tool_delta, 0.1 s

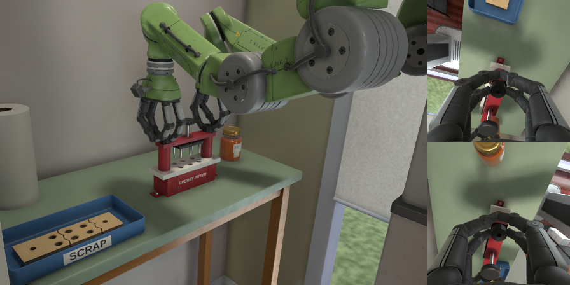R 10 284 959, 0 100 0, 86 0 -52, 0, tips 18 -6 142, 18 5 141, -18 20 147, -18 -19 146. L -111 284 828, 1 100 0, -86 1 51, 0, tips 18 6 142, 18 -4 140, -18 -20 146, -18 19 146. Base. Camera 1246, 2 33 94, 100 -6 0

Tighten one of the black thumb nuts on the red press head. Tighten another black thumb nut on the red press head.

R497508500500500562500t500499500i500499500m500481493r500518493 L498509500499500563500t500498498i500504498m500522491r500480492 B500500500
